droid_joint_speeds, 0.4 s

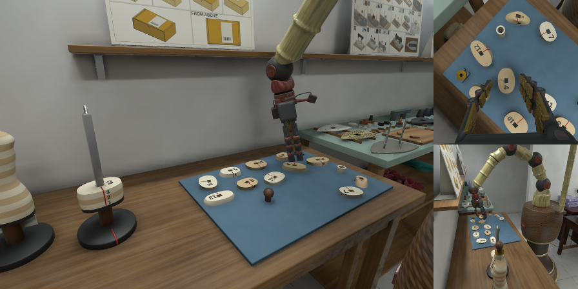R joints 10 27 33 82 -16 50 -38, 571 -160 72, -21 -18 -96, -64 77 0, 68. Torso joints 180. Camera 148 473 355, 76 -55 -34, -58 -81 1

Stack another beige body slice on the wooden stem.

[0.00, 0.01, 0.01, -0.01, 0.00, -0.01, 0.01, 0.49, 0.000]
